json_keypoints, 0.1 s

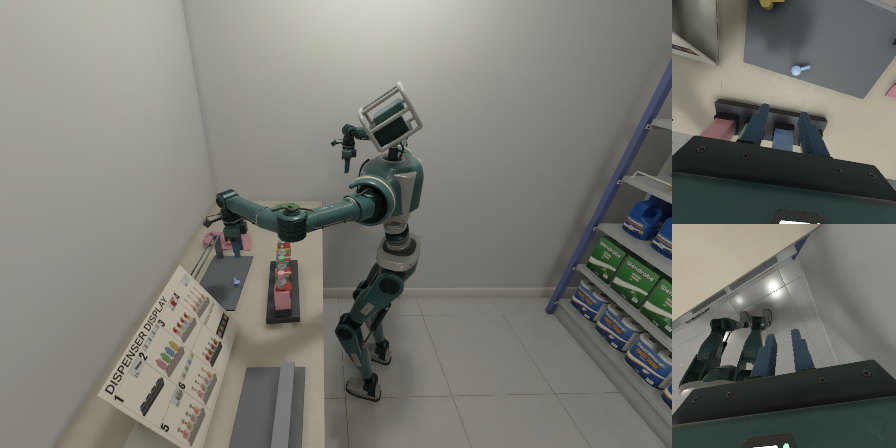R 333 -333 282, 0 0 -100, 18 -98 0, 22. L 476 427 190, -9 1 -100, 44 -90 -4, 41. Base. Camera -207 1205 883, 31 -81 -50, -93 -38 4
{"right": {"points": [332.1, -333.1, 401.9, 329.0, -312.3, 282.0, 336.4, -353.2, 281.9]}, "left": {"points": [486.5, 426.6, 309.2, 489.7, 399.9, 188.3, 462.5, 454.8, 191.0]}, "base": [0.0, 0.0, 0.000]}

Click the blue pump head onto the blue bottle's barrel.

{"right": {"points": [332.0, -333.3, 401.4, 328.8, -312.5, 281.5, 336.2, -353.3, 281.4]}, "left": {"points": [490.5, 426.8, 293.3, 504.4, 406.9, 171.8, 459.9, 449.2, 175.4]}, "base": [0.0, -0.1, 0.000]}
